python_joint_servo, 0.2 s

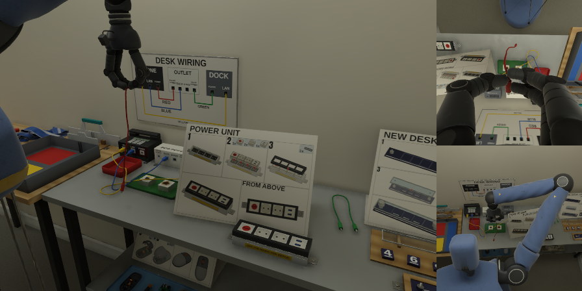R joints 128 33 -114 135 -68 20 101, 533 -122 400, 0 -2 -100, 4 100 -2, 0, tips 0 -14 159, 15 5 160, -15 13 161. Torso joints 807. Base. Camera -187 -763 593, 83 40 -38, 43 -90 0
arm.servo_j([2.233, 0.584, -1.993, 2.361, -1.186, 0.357, 1.769])
arm.gripper.move(0.000)
arm.move_thumb(0.000, -0.014, 0.159)
arm.move_index(0.015, 0.005, 0.160)
arm.move_middle(-0.015, 0.013, 0.161)
torso.move(0.807)
base.move(0.000, 0.000, 0.000)

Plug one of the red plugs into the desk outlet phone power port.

arm.move_thumb(0.000, -0.010, 0.157)
arm.move_index(0.015, 0.001, 0.158)
arm.move_middle(-0.015, 0.009, 0.159)
